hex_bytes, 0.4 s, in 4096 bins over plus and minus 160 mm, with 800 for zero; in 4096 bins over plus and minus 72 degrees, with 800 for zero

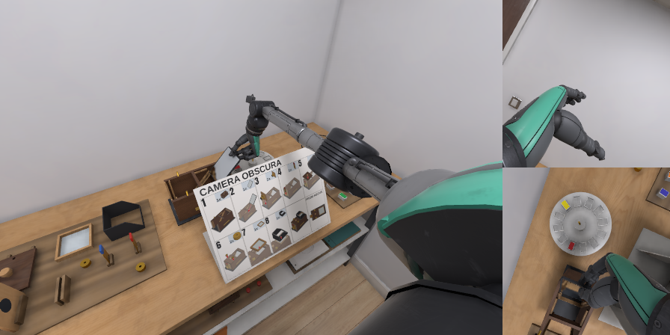R -63 491 629, -78 61 -10, 57 77 29, 1, tips 15 37 124, 23 52 126, 6 53 125, -11 43 56, -22 42 51. L -587 -15 16, 27 15 95, 85 44 -31, 96, tips 15 12 123, 21 -106 124, 4 -106 125, -13 -107 122, -28 -104 102. Base. Head -30 41. Camera 666, 0 66 75, 100 0 0

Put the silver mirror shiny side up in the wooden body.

79E82092D800800800FFE800800800800800800800800800800800800800800800800800800800800800000800800800800800800800800800800800800800800800800800800800800
